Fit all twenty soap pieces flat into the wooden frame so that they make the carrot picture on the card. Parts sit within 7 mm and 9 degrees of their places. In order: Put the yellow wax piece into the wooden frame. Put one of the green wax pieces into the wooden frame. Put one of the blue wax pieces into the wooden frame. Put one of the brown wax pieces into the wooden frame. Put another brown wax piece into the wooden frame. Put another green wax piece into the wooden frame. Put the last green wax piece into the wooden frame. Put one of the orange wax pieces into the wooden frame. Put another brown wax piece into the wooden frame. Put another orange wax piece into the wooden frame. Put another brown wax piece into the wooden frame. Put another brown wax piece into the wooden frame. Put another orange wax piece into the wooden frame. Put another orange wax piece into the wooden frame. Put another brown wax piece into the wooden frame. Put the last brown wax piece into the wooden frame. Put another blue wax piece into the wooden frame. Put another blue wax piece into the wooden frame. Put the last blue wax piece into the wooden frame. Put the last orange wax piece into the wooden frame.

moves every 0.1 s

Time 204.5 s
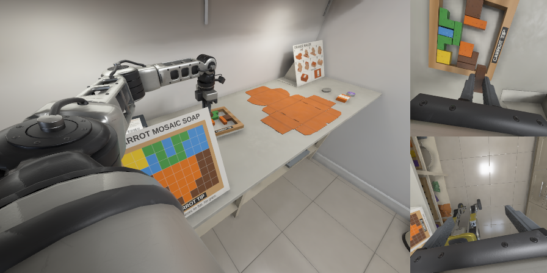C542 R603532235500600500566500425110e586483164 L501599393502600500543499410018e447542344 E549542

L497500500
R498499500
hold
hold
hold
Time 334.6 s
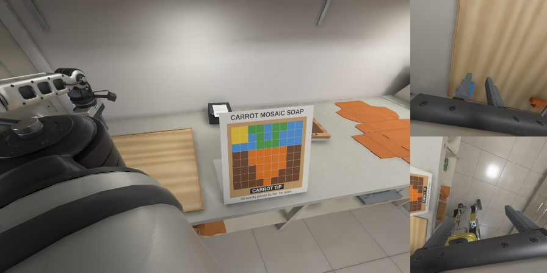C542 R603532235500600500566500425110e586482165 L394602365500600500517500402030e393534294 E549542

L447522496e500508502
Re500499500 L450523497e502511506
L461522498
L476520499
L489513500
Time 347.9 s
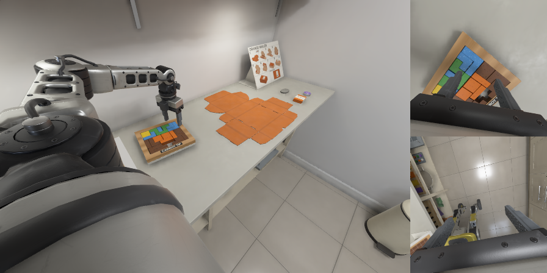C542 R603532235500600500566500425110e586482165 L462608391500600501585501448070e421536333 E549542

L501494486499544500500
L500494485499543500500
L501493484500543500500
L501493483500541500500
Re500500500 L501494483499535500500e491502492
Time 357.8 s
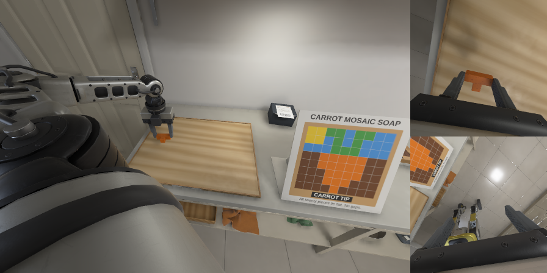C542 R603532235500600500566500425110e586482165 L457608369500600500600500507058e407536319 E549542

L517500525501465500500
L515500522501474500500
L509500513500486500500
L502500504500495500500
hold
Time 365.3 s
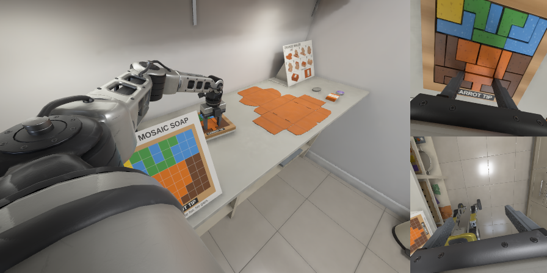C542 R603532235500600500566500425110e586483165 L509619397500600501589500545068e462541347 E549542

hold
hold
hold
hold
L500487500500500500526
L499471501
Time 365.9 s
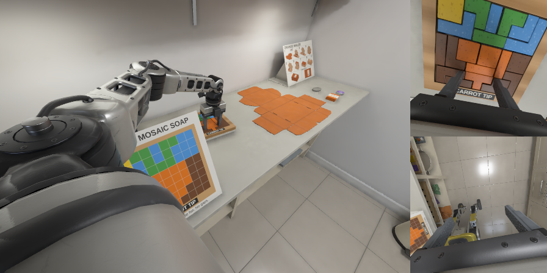C542 R603532235500600500566500425110e586483165 L509617397500600501589500545082e461540347 E549542

L498456503
L497448505
L493447513
L489452521
L487467525
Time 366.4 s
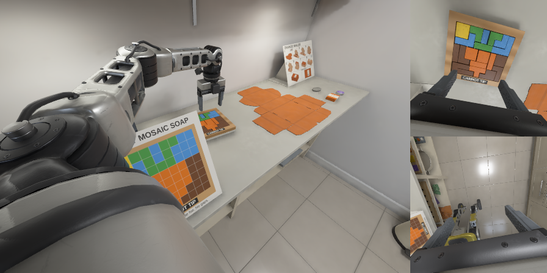C542 R603532235500600500566500425110e586483165 L506593401500600501589500545090e459531347 E549542

L487482523
L492493514
hold
hold
hold
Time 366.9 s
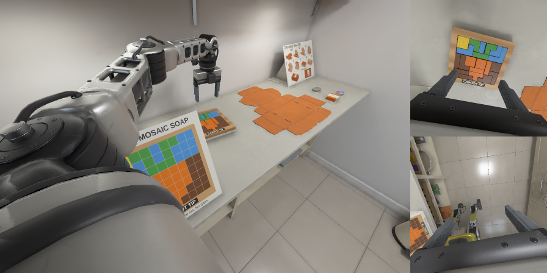C542 R603532235500600500566500425110e586483165 L502586409500600501589500545090e464530347 E549542

hold
hold
hold
hold
hold
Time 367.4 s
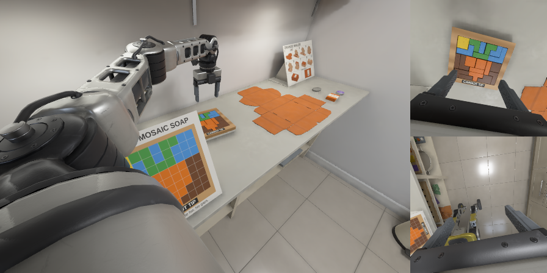C542 R603532235500600500566500425110e586483165 L502586409500600501589500545090e464530347 E549542

hold
hold
hold
hold
hold
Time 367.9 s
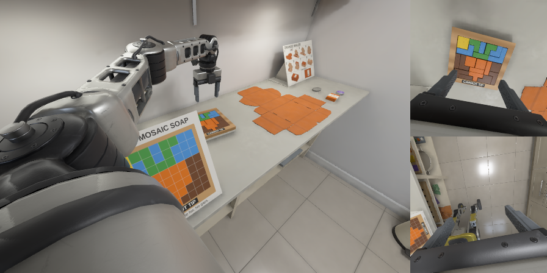C542 R603532235500600500566500425110e586483165 L502586409500600501589500545090e464530347 E549542

done
